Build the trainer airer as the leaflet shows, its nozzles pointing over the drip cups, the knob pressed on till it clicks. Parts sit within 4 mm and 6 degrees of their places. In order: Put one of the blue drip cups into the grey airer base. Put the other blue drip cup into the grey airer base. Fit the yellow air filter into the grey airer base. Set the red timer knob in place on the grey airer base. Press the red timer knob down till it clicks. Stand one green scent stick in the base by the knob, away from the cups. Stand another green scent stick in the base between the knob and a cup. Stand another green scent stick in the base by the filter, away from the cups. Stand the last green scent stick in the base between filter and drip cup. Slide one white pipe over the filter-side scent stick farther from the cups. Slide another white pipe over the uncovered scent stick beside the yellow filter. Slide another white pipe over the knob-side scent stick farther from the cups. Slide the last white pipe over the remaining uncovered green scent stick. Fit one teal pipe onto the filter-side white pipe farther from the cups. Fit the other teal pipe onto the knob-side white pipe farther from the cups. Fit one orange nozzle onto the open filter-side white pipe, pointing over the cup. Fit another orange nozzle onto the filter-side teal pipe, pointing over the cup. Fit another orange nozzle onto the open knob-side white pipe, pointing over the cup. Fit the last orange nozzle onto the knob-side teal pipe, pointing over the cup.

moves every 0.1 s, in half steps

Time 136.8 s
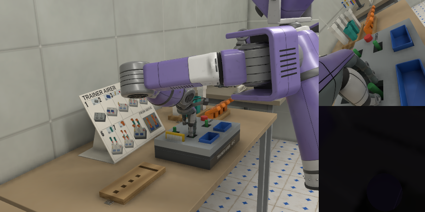C515 R586576624500600500439500420062t515508625i524585626m506585626r490540566e638550591 L527611559504600503483504402020t515471624i524435626m506435626r490459563e482539474

L500496500r500501503
L500480500
L496460499500502500500
L474444488499506502500e490450475
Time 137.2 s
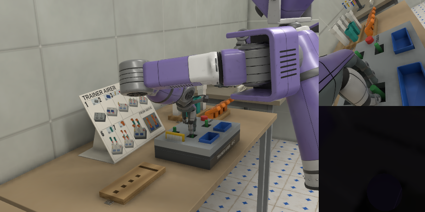C515 R586576624500600500439500420062t515508625i524585626m506585626r490540566e638550591 L527607559504600503482504402020t515471624i523436626m506436625r490460566e481537473

L447436475499512502500e488438452
L419444459499516502500e490442431
L403458451499520502500
L396464447499522502500
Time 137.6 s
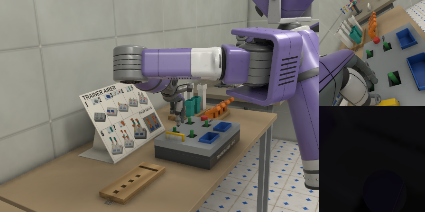C515 R586576624500600500439500420062t515508625i524585626m506585626r490540566e638550591 L512596551503600502472503404020t515471624i523436626m506436625r490460566e479526460

L398464448499522502500
L395464446499522502500
L396466447497524501500
L393466447497524501500
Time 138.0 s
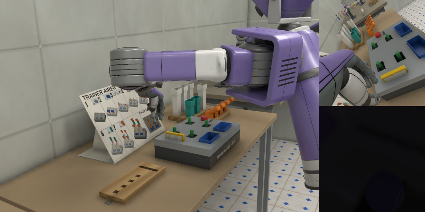C515 R586576624500600500439500420062t515508625i524585626m506585626r490540566e638550591 L490588540502600501458502409020t515471624i523436626m506436625r490460566e480526447

L395464448499524502500e503494481
L395464446499524502500
L398466448498522503500
L400468449498522503500
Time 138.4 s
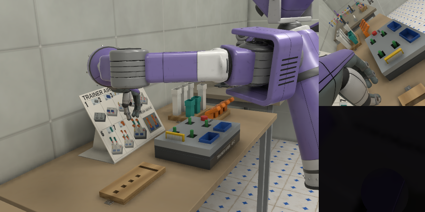C515 R586576624500600500439500420062t515508625i524585626m506585626r490540566e638550591 L469581530502600501444501417020t515471624i523436626m506436625r490460566e480526444

L406470453498520503500
L429476466498516503500
L453484477499510502500
L476494489
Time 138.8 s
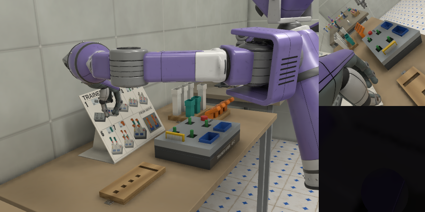C515 R586576624500600500439500420062t515508625i524585626m506585626r490540566e638550591 L454576522501600501435501424020t515471624i523436626m506436625r490460566e480526448

L491498496499502502500
hold
hold
hold
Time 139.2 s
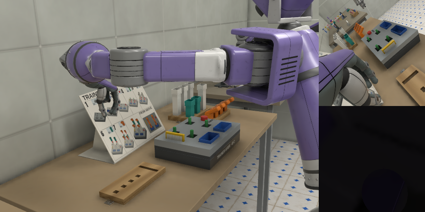C515 R586576624500600500439500420062t515508625i524585626m506585626r490540566e638550591 L452575521500600500434500425020t515471624i523436626m506436625r490460566e480526449

B500497502
B501494505
B502491508
B503488511
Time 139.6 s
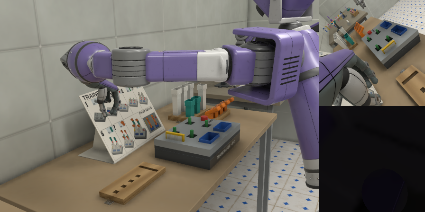C515 R586576626500600500440500420062t515508625i524585626m506585626r490540566e638550593 L453575521500600500435500424020t515471624i523436626m506436625r490460566e481526449

B503485513
B504482515
L502500501 B504479517
B505476521
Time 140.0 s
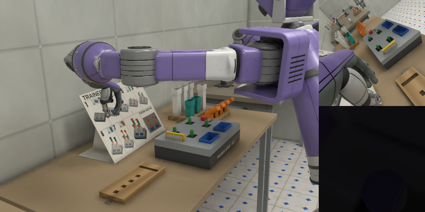C515 R584576630500600500444500417062t515508625i524585626m506585626r490540566e638550600 L456575520500600500438500421020t515471624i523436626m506436625r490460566e487526450

B505474523
B506472525
B507470526
B507467528
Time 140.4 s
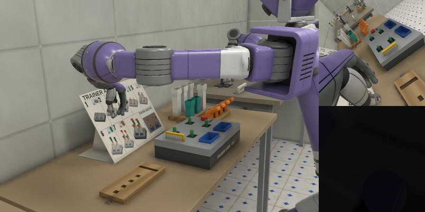C515 R580576637500600500450500413062t515508625i524585626m506585626r490540566e636550611 L460575518500600500444500417020t515471624i523436626m506436625r490460566e496526450

B507465529
B508464531
B509462533
B509461534
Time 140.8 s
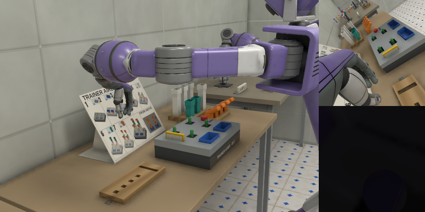C515 R575576646500600500458500409062t515508625i524585626m506585626r490540566e633550625 L467575517500600500451500413020t515471624i523436626m506436625r490460566e508526452

B509461534
B509460535
B509459536
B509458537
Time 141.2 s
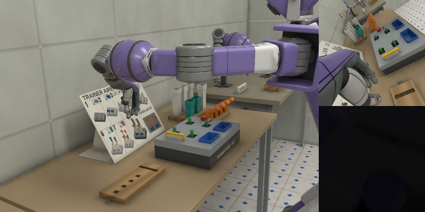C515 R569576655500600500467500406062t515508625i524585626m506585626r490540566e629550640 L473575516500600500460500408020t515471624i523436626m506436625r490460566e521526456

B509458536
B509458536
B509459536
B509459535
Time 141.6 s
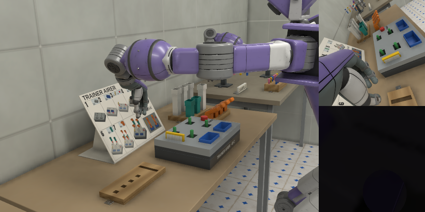C515 R561576664500600500477500403062t515508625i524585626m506585626r490540566e622550655 L481575516500600500470500405020t515471624i523436626m506436625r490460566e534526461

B509460535
B509461533
B509462533
B508464531
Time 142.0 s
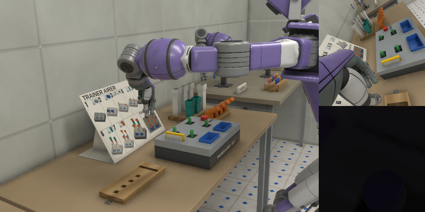C515 R553576672500600500486500401062t515508625i524585626m506585626r490540566e615550669 L487575517500600500479500402020t515471624i523436626m506436625r490460566e546526467

B507466530
B507468528
B507469527
B506472524
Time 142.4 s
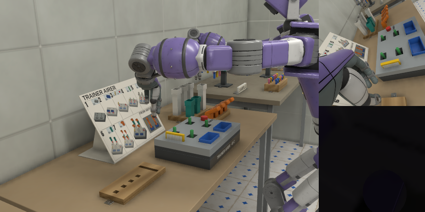C515 R546576678500600500495500400062t515508625i524585626m506585626r490540566e607550680 L493575518500600500488500401020t515471624i523436626m506436625r490460566e556526473

B505475522
B505477520
B504480517
B503482515
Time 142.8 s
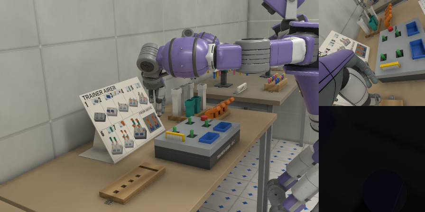C515 R540576681500600500501500400062t515508625i524585626m506585626r490540566e602550687 L497575518500600500493500400020t515471624i523436626m506436625r490460566e562526478

B503485513
B503488510
B502491508
B501495505
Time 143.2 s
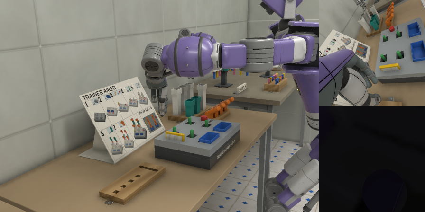C515 R537576683500600500504500400062t515508625i524585626m506585626r490540566e598550691 L499575519500600500496500400020t515471624i523436626m506436625r490460566e565526480

hold
hold
hold
hold
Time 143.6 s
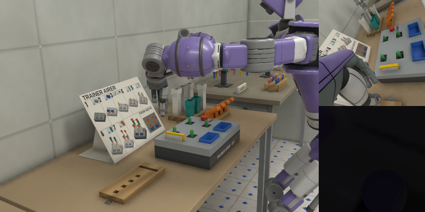C515 R536576683500600500504500400062t515508625i524585626m506585626r490540566e598550691 L499575519500600500497500400020t515471624i523436626m506436625r490460566e566526480

hold
R491504499500508500500t500504500i499497500m500496500e503496503
R480510498500520500500e504492507
R468516498500532500500e507490508
